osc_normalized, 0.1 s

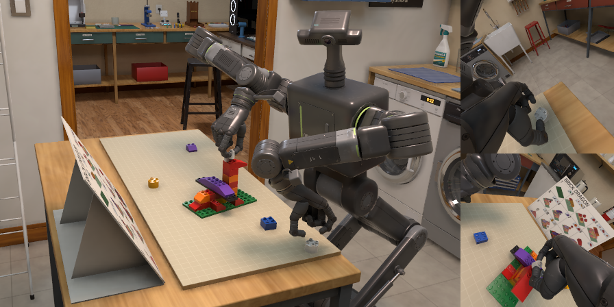R 440 12 152, 0 0 -100, 95 30 0, 3, tips 18 34 106, 18 59 108, 7 45 63, -10 43 56, -22 42 50. L 413 318 49, 5 20 -98, 96 -26 0, 22, tips 16 -21 107, 17 -72 107, 6 -43 74, -10 -40 66, -21 -39 60. Base. Camera 1183 1042 642, -55 -76 -35, -82 57 4

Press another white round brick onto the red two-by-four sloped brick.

[0.000, 0.000, 0.000, 0.000, 0.000, 0.000, 1.00, 0.000, 0.000, 0.000, 0.000, 0.000, 0.000, 0.000, 0.000, 0.000, 0.000, 0.000, 0.000, 0.000, 0.000, 0.000, 0.000, 0.000, 0.000, 0.000, 0.000, 0.000, 0.53, 0.000, 0.000, 0.000, 0.000, 0.000, 0.000, 0.000, 0.000, 0.000, 0.000, 0.000, 0.000, 0.000, 0.000, 0.000, 0.000, 0.000, 0.000]
